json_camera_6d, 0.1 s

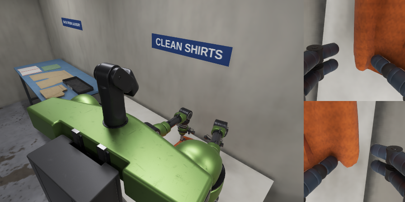R 454 334 1271, 30 55 78, 51 -78 36, 42, tips 0 -30 145, 12 28 147, -12 29 147. L 261 266 1393, 30 55 78, -51 79 -35, 41, tips 0 30 145, 12 -28 146, -12 -28 147. Base. Camera 1017, -1 -87 -50
{"right": {"position": [0.454, 0.334, 1.271], "rotation": [-0.806, -0.291, 0.515, 0.510, -0.783, 0.356], "gripper": 0.042, "thumb": [0.000, -0.030, 0.145], "index": [0.012, 0.028, 0.147], "middle": [-0.012, 0.029, 0.147]}, "left": {"position": [0.261, 0.266, 1.393], "rotation": [0.808, 0.289, -0.513, -0.506, 0.787, -0.354], "gripper": 0.041, "thumb": [0.000, 0.030, 0.145], "index": [0.012, -0.028, 0.146], "middle": [-0.012, -0.028, 0.147]}, "base": [0.000, 0.000, 0.000]}

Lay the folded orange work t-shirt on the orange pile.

{"right": {"position": [0.453, 0.336, 1.272], "rotation": [-0.807, -0.290, 0.515, 0.511, -0.780, 0.361], "gripper": 0.053, "thumb": [0.000, -0.042, 0.146], "index": [0.012, 0.029, 0.147], "middle": [-0.012, 0.029, 0.146]}, "left": {"position": [0.261, 0.268, 1.394], "rotation": [0.807, 0.290, -0.514, -0.508, 0.785, -0.355], "gripper": 0.052, "thumb": [0.000, 0.042, 0.146], "index": [0.012, -0.028, 0.147], "middle": [-0.012, -0.029, 0.146]}, "base": [0.000, 0.000, 0.000]}
